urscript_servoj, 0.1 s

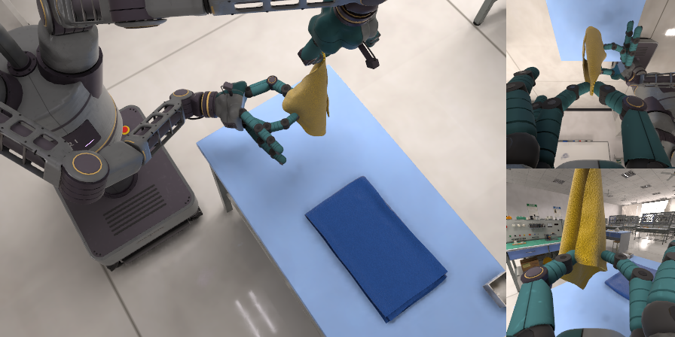R joints -17 106 40 95 -29 -79 31, 506 621 1081, 64 76 14, 76 -64 0, 49, tips 0 -40 232, 37 164 207, 0 37 235, -37 164 206. L joints -6 48 -86 57 27 100 30, 551 681 1362, -27 0 -96, 1 -100 0, 0, tips 0 17 232, 37 -124 232, 0 -11 235, -37 -124 232. Torso joints 213. Camera 1093 176 2396, -34 17 -93, 54 84 -5
servoj([-0.3018, 1.8489, 0.7068, 1.6615, -0.5096, -1.3816, 0.5431]) # right
rq_move(194) # right
set_thumb([0.000, -0.040, 0.232]) # right
set_index([0.037, 0.164, 0.207]) # right
set_middle([0.000, 0.037, 0.235]) # right
set_ring([-0.037, 0.164, 0.206]) # right
servoj([-0.0965, 0.8314, -1.5065, 0.9929, 0.4693, 1.7494, 0.5248]) # left
rq_move(255) # left
set_thumb([0.000, 0.017, 0.232]) # left
set_index([0.037, -0.124, 0.232]) # left
set_middle([0.000, -0.011, 0.235]) # left
set_ring([-0.037, -0.124, 0.232]) # left
set_torso([0.213])

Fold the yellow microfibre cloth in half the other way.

servoj([-0.2803, 1.8048, 0.7235, 1.7708, -0.4766, -1.4226, 0.4973]) # right
rq_move(205) # right
set_thumb([0.000, -0.035, 0.232]) # right
set_index([0.037, 0.165, 0.207]) # right
set_middle([0.000, 0.032, 0.235]) # right
servoj([-0.0988, 0.8307, -1.5074, 0.9952, 0.4692, 1.7473, 0.5253]) # left
set_thumb([0.000, 0.000, 0.225]) # left
set_index([0.037, -0.125, 0.232]) # left
set_middle([0.000, 0.016, 0.222]) # left
